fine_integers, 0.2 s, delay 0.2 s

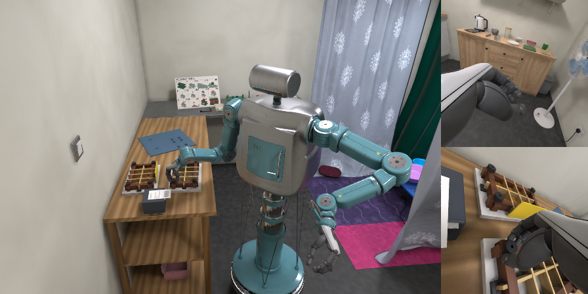R 298 -479 65, 0 0 -100, 1 -100 0, 25, tips 15 27 124, 24 68 125, 6 66 125. L 506 423 221, 78 -26 -57, -31 -95 0, 13, tips 15 -33 124, 21 -61 125, 4 -61 125. Base. Camera 1219 625 1020, -68 -56 -47, -63 78 -1
29761,-47908,6469,31371,233,-6,2532,1473,2692,12417,2386,6830,12526,642,6618,12517,50571,42303,22144,26280,-4120,13727,1310,1492,-3292,12395,2124,-6109,12514,424,-6095,12512,0,0,0

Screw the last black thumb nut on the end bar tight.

29716,-48068,6512,28499,13231,37,2884,1473,2492,12417,2384,6832,12523,642,6918,12517,50542,42284,22151,26284,-4121,13728,1289,1501,-3269,12399,2121,-6084,12513,423,-6044,12516,-1,-3,-1
